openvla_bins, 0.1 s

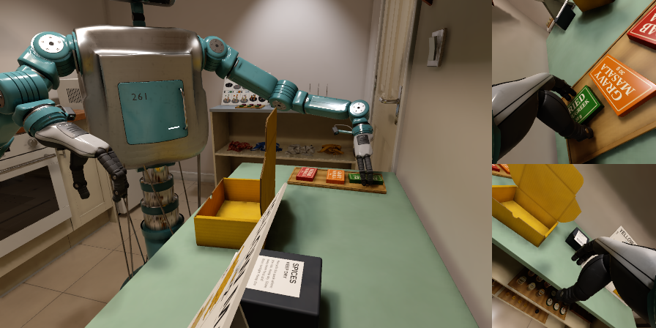R -267 52 526, 13 95 29, 94 -3 -33, 69, tips 15 5 124, 21 89 125, 4 89 125. L 386 41 930, 19 95 26, 23 -30 93, 74, tips 15 -2 124, 22 -91 125, 4 -91 125. Base. Camera 1162, -3 -95 -32

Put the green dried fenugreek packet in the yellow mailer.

128 128 128 128 128 128 185 128 128 128 128 128 128 128 128 128 128 128 128 128 128 128 197 128 128 128 128 128 128 128 128 128 128 128 128
